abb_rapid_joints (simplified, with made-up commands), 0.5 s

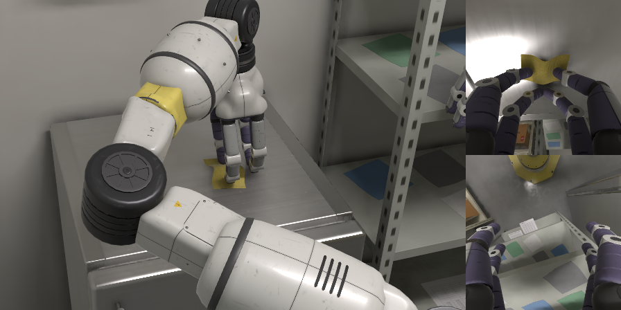R joints 132 14 -93 87 128 -98 -5, 571 0 1032, 0 0 -100, 17 99 0, 202, tips 29 -117 235, 29 116 235, -29 116 235, -29 -116 235. L joints 127 62 -107 95 -69 99 38, 672 543 876, 1 -8 -100, 100 9 0, 47, tips 30 34 234, 29 -38 233, -29 -10 237, -29 12 237. Torso joints 346. Camera -634 766 1768, 82 -13 -55, -14 -99 3
T_ROB_R: MoveAbsJ [132.2,13.7,-92.9,87.2,127.9,-98.0,-5.1], v10, fine, tool0;
T_ROB_R: g_MoveTo 201.7;
T_ROB_R: Set_thumb [29.5,-116.6,234.6];
T_ROB_R: Set_index [29.5,116.4,234.7];
T_ROB_R: Set_middle [-29.5,116.4,234.7];
T_ROB_R: Set_ring [-29.5,-116.4,234.7];
T_ROB_L: MoveAbsJ [127.3,61.8,-107.5,95.1,-69.2,98.7,38.1], v10, fine, tool0;
T_ROB_L: g_MoveTo 46.6;
T_ROB_L: Set_thumb [29.7,34.4,233.6];
T_ROB_L: Set_index [29.5,-37.7,233.2];
T_ROB_L: Set_middle [-29.5,-10.1,236.6];
T_ROB_L: Set_ring [-29.5,11.5,236.6];
Set_torso [346.3];

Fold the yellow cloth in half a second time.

T_ROB_R: MoveAbsJ [132.3,13.7,-92.9,87.1,127.9,-98.1,-5.2], v10, fine, tool0;
T_ROB_L: MoveAbsJ [126.8,62.2,-107.5,94.8,-68.7,98.4,37.8], v10, fine, tool0;
T_ROB_L: g_MoveTo 0.0;
T_ROB_L: Set_thumb [29.7,13.8,228.0];
T_ROB_L: Set_index [29.5,-10.5,225.7];
T_ROB_L: Set_middle [-29.5,22.3,220.1];
T_ROB_L: Set_ring [-29.5,-21.8,220.0];
